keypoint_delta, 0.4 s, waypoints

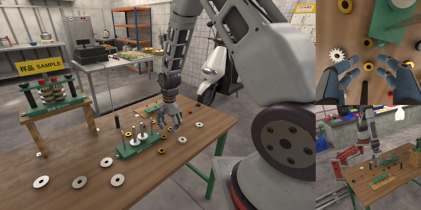R 47 478 630, 1 100 0, -82 0 58, 42, tips 18 -29 146, 18 29 147, -18 28 146, -18 -29 146. Base. Camera 516, -1 49 87, 100 2 0

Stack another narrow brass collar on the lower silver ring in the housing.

R500525501496500503504500498i500500500m500500500r500500500
